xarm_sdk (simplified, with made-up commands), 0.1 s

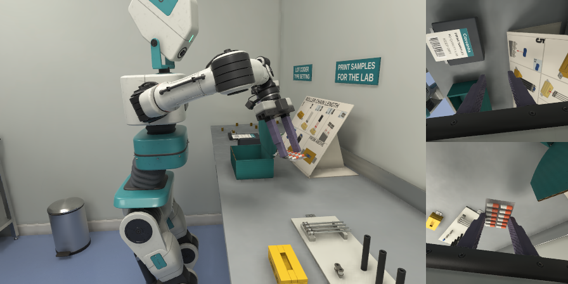R 471 -260 149, 26 -39 -89, 84 55 1, 52. L 519 222 180, 6 -24 -97, 100 0 6, 50. Base. Camera 212 -1045 389, 3 97 -24, 100 -4 -4
right.set_servo_cartesian([471.3, -259.9, 148.6, 179.6, 27.6, 123.0])
right.set_gripper_position(346)
left.set_servo_cartesian([518.8, 222.5, 180.2, 176.4, 14.1, 89.2])
left.set_gripper_position(331)
base.move(0.0, 0.0, 0.0)

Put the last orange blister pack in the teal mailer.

right.set_servo_cartesian([425.2, -221.1, 172.2, 180.0, 27.0, 127.7])
right.set_gripper_position(328)
left.set_servo_cartesian([518.9, 222.6, 180.5, 176.4, 14.1, 89.2])
